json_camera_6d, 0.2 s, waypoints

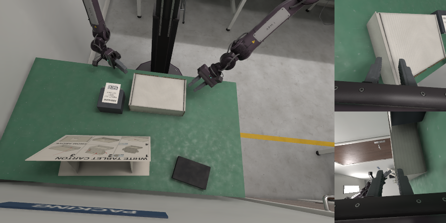R -231 -228 973, 74 65 -15, -9 32 94, 26. L 136 -129 942, -70 51 50, -71 -59 -39, 32. Base. Camera 931, 11 -36 -93
{"right": {"position": [-0.231, -0.228, 0.973], "rotation": [-0.665, 0.686, -0.296, -0.089, 0.321, 0.943], "gripper": 0.026}, "left": {"position": [0.136, -0.129, 0.942], "rotation": [-0.094, 0.624, -0.776, -0.705, -0.591, -0.391], "gripper": 0.032}, "base": [0.000, 0.000, 0.000]}

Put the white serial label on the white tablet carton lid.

{"right": {"position": [-0.245, -0.218, 0.961], "rotation": [-0.807, 0.525, -0.269, -0.072, 0.364, 0.928], "gripper": 0.026}, "left": {"position": [0.135, -0.128, 0.941], "rotation": [-0.101, 0.622, -0.776, -0.702, -0.597, -0.387], "gripper": 0.000}, "base": [0.000, 0.000, 0.000]}
